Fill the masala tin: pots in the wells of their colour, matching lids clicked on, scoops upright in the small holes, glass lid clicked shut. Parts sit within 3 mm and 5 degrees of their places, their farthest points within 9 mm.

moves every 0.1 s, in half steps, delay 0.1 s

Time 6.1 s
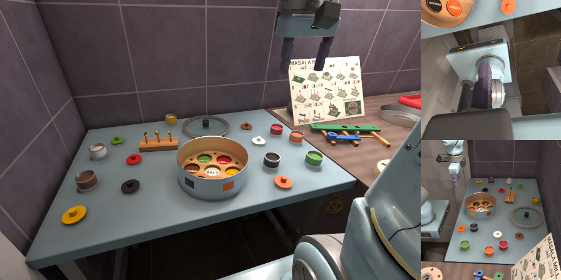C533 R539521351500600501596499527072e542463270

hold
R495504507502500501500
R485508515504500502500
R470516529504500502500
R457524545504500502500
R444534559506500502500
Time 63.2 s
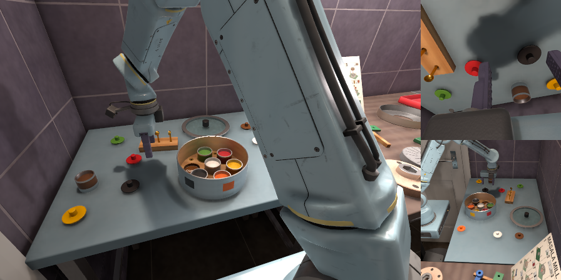C533 R456574367501600501512500401061e501480314

R408502471500538500500
R408502471502538501500
R406510471502538501500
R412518471500538500500
R426530475500538500500
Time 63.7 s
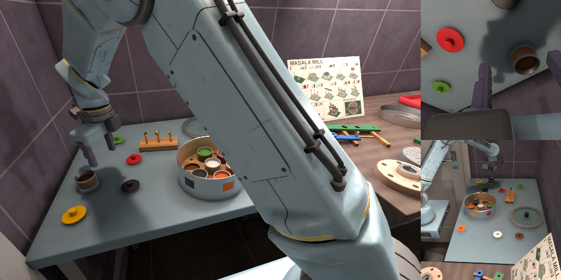C533 R430575359501600501476501403061e485488310

R442540477500536500500
R467542486500530500500
R490534493500522500500
R501518498502512501500
hold
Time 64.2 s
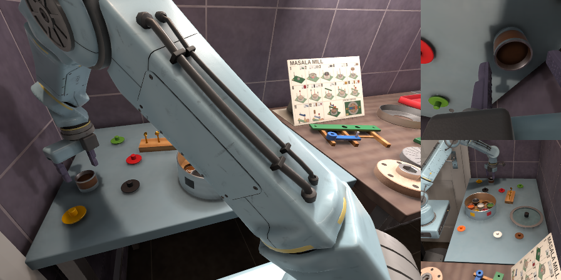C533 R420584355502600500451501413061e474496307

hold
hold
R497506503
R494514504
R496524505
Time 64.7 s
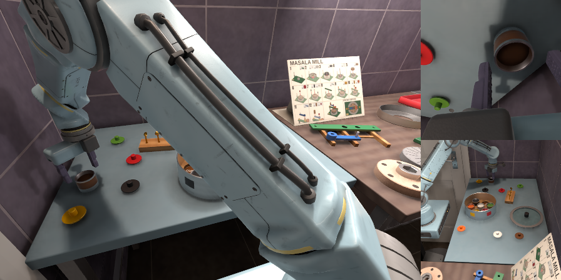C533 R419586355501600501449501414061e473497307

R499528502
R499528497
R498522495
R498512495
R499506497
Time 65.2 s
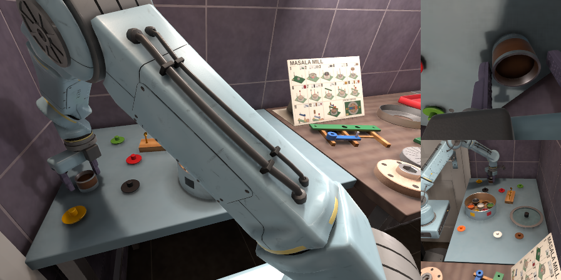C533 R419592355501600501449501414061e471500308

hold
R500502500
R500500500500500500460
R500500500500500500460
R500500500500500500460
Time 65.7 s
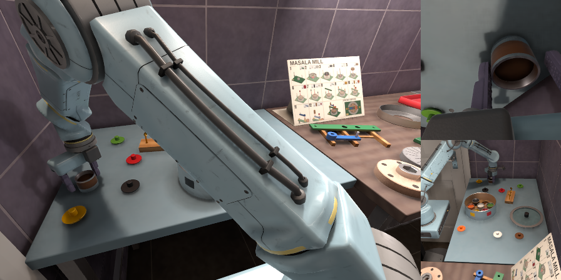C533 R418593354501600501449501414054e470500308

R500500500500500500460
R500500500500500500490
R500500500500500500490
R500498500500500500490
R502488501500496500500
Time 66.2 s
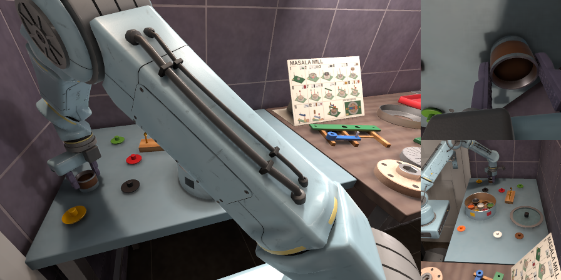C533 R418593354501600501449501414047e470500308

R507474503500494500500e517484507
R525462507499490502500e532470507
R549456512497488501500
R573458518498488499500
R586464522500488500500
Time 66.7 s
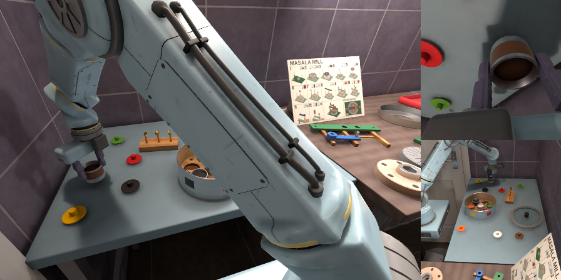C533 R426584356501600500457500410047e477494309

R595466521500486500500
R595466521500486500500
R593468522501488498500
R593468522501488498500
R595468521498488499500
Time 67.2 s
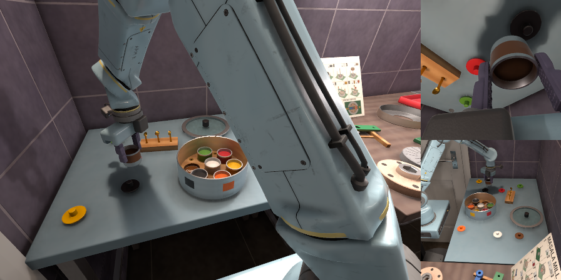C533 R449576362501600501467501406047e493482309

R595468523498488499500
R593472522500488500500
R594476520500486500500
R589490521500486500500
R577506518500488500500
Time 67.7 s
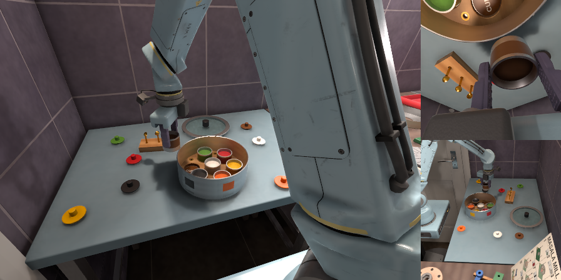C533 R478568368501600501481501402047e509474308

R549528512500490500500
R525548507500490500500
R510566502
R504568500
R500556500
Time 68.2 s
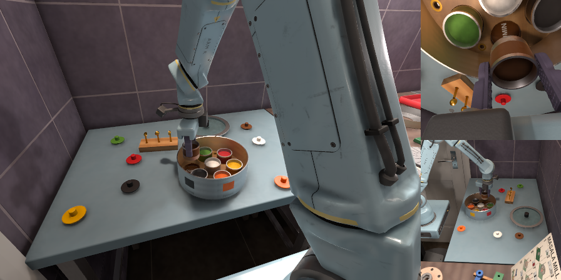C533 R488580370501600501489501401047e512475313

R500536500
R500516500
hold
hold
hold
R498504499
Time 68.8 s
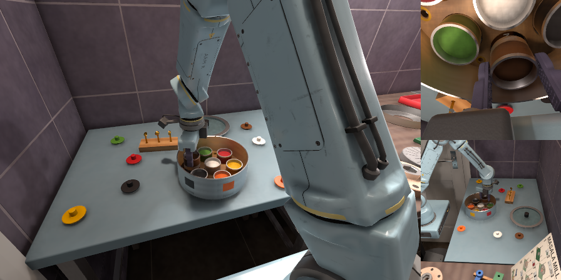C533 R488587371501600501489501401047e509478317

R496510498
R498512499
R500512500
R500514500
R498516499e500506511
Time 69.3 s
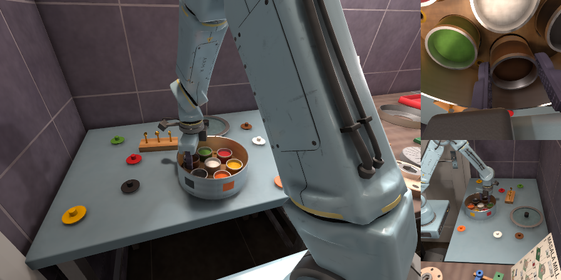C533 R487589370501600501489501401047e508479318

R500514500e500506511
R502510501e499504508
R500506500e498502504
Re499502502
hold
hold
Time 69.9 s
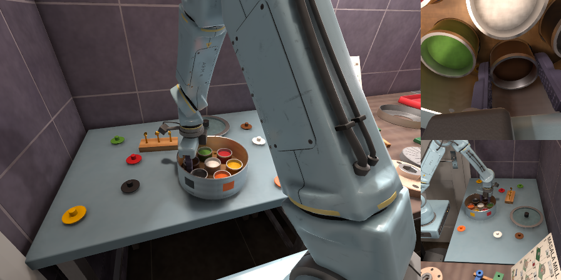C533 R487592371501600501489501401047e507480321

R501502498500500500510
R501502498500500500507
hold
R500500500
R499498502
R500498504
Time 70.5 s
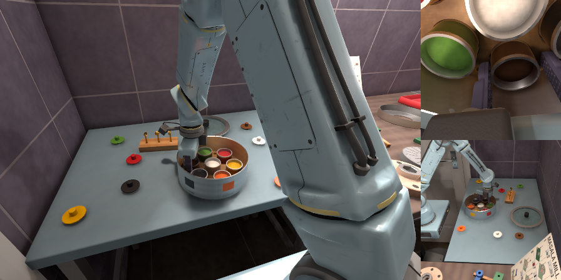C533 R487592370501600501489501401054e507480321

R500490504
R501476503
R499456502
R499438502
R488434503
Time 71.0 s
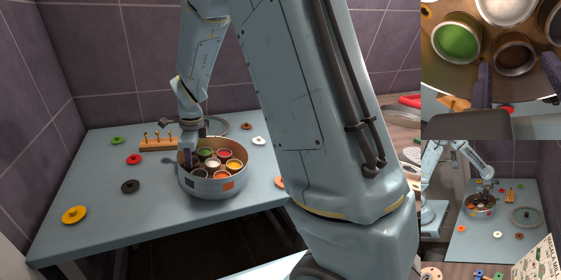C533 R487585371501600501489501401054e509478318

R467446506500498500500
R439466511500498500473
R415488516
R400508520500498500500
R396518521
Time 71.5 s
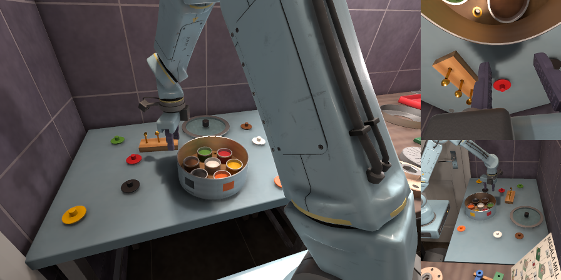C533 R472575374501600501490501401041e507478314

R394524520500498500500
R392528519
R401532518
R417536517500498500500
R440538513
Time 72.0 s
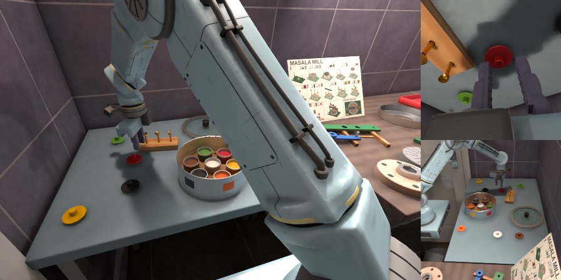C533 R444582379501600501491501400027e489491322

R467536506501498503500e481528518
R488524502
hold
hold
hold
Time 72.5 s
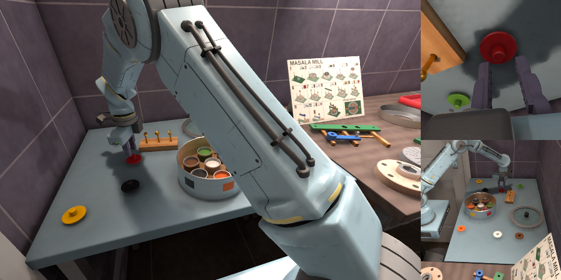C533 R437589381500600501492501400027e483499325

hold
R501508503
R503514503
R501520503
R500522500
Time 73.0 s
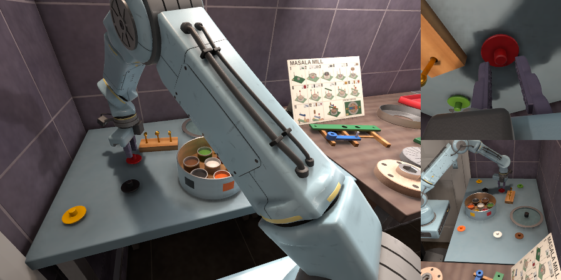C533 R438590381500600501492501400027e483499326

R499522497
R500518496
R501512494
R500506496
hold
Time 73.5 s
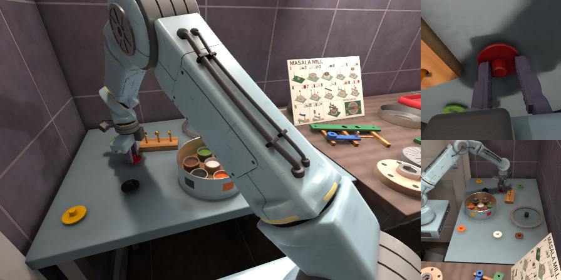C533 R438595380500600501492501400027e481501327

hold
R500500500500500500473
hold
hold
hold
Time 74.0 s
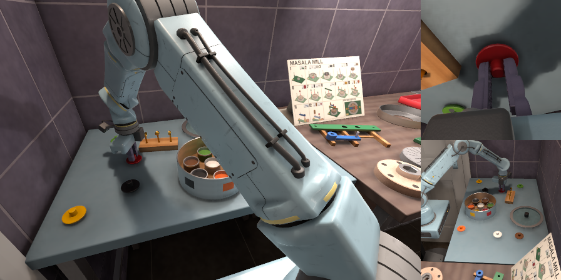C533 R437595380500600501492501400015e481501327

hold
hold
R500492500
R500480500
R504462500
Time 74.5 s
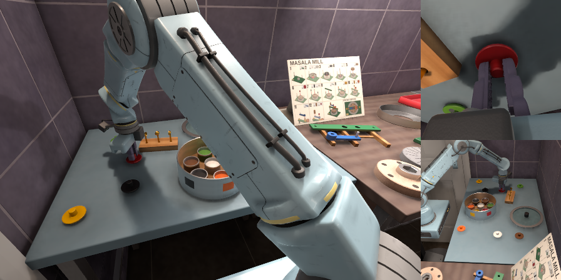C533 R437594380500600501492501400014e481501326

R513444501
R530434500500498500500
R557436498
R580448497
R593458496
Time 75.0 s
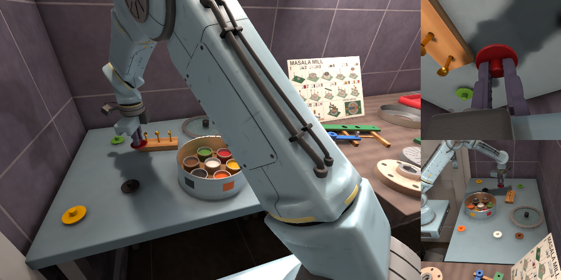C533 R447579380500600501493501400014e489492322

R597470496498498499500
R599480497
R604486496501498498500
R601490498
R601492498
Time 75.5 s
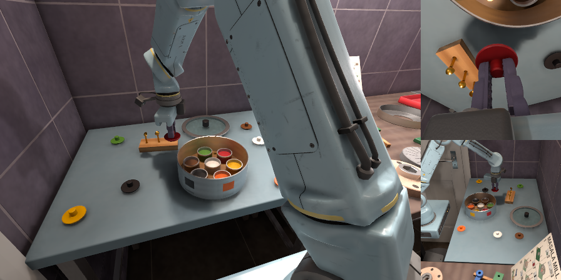C533 R474572379500600501495501400014e505480317

R604492496
R602498496500498500500
R601506498
R590518497498498499500
R571532498
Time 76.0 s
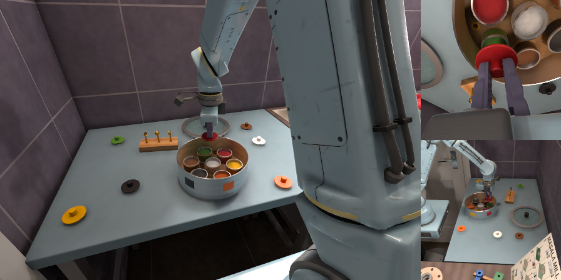C533 R503572378500600501496501400014e519473314

R548538499
R524534499
R507524499
hold
R500502500
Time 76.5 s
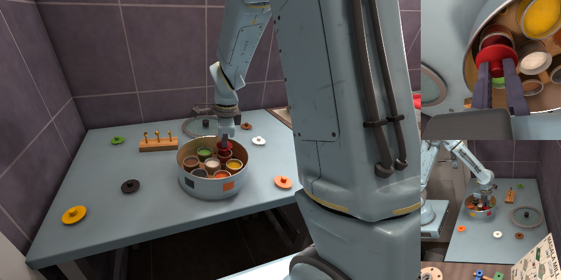C533 R512581377501600500497500400014e521475318

hold
hold
R501508498
R502514496
R501516498e507504509
R500514500e507504509
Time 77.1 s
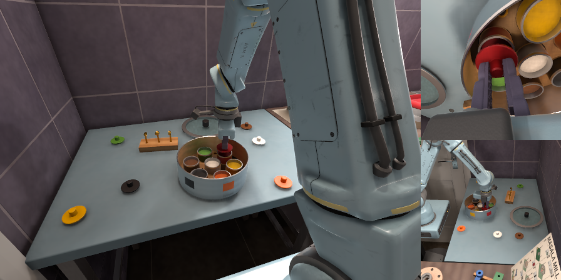C533 R512582377501600500497500400014e521475319

R500514500e501504509
R500514500e496504509
R500518500e496506509
R500520500e495508511
R500522500
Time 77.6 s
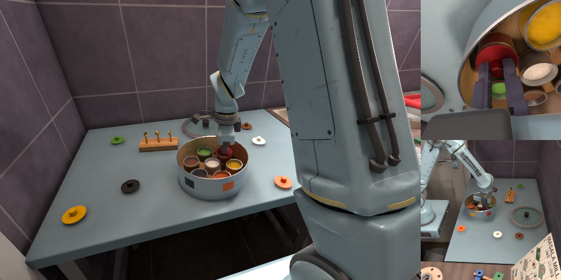C533 R512586377501600501497501400014e521476321

R500528500
R500532500
R500534500
R500536500
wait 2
R500518500
